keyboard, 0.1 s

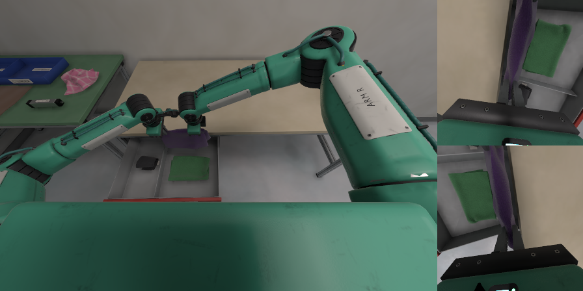R -97 535 423, -1 96 27, -2 -27 96, 11. L -252 541 421, 1 96 28, 1 28 -96, 7. Base. Head 0 57. Camera 1426, 0 84 54, 100 0 0

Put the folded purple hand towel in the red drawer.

R> f15 s1 i1 x5 L> d1 f15 i1 x3
